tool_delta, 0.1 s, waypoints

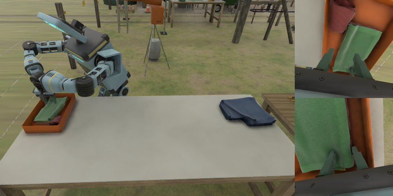R -767 895 1194, 19 98 -9, -98 18 -5, 40. L -650 768 1011, -2 99 17, -100 -1 -5, 50. Base. Camera 931, 1 58 81, 100 -1 0

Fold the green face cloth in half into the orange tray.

R500500501494500500499 L500500501500500500500 B500500500
